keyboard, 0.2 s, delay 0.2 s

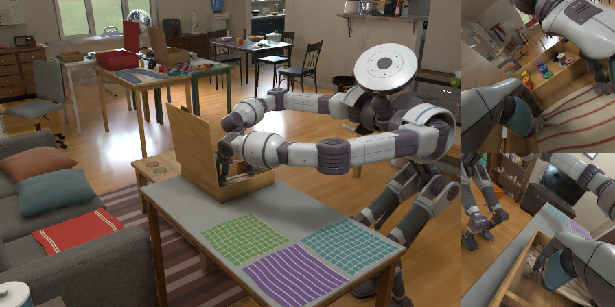R 73 867 1788, 0 100 1, 59 1 -81, 0, tips 21 54 151, 29 69 154, 6 69 152. L -72 864 1682, -1 100 -1, 58 0 -81, 0, tips 23 -52 151, 29 -72 154, 6 -72 153. Base. Camera 915, -1 40 92, 100 3 0

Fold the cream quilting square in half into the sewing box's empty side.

R> r1 thumb 0 -5 2 index 0 4 2 middle 0 2 2 L> r1 thumb -1 5 2 index 0 -4 1 middle 0 -2 1
